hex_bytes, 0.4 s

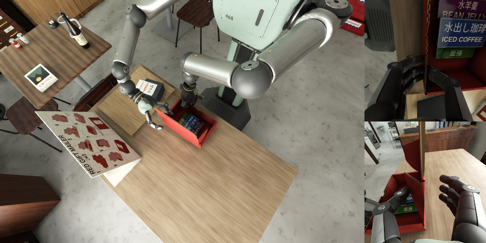R -125 733 294, 73 34 -59, -64 2 -77, 62, tips 0 -42 145, 23 38 147, 0 38 147, -23 38 146. L -20 835 427, -8 99 -10, -62 -13 -77, 0, tips 0 6 143, 23 -10 146, 0 -9 145, -23 -8 146. Base. Camera 894, -6 93 36, 100 6 0

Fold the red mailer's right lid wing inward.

80B89682C80080080087280080D800800800800800800800800800800800800800800800800FFF800800800800800800800800800800800800800800800
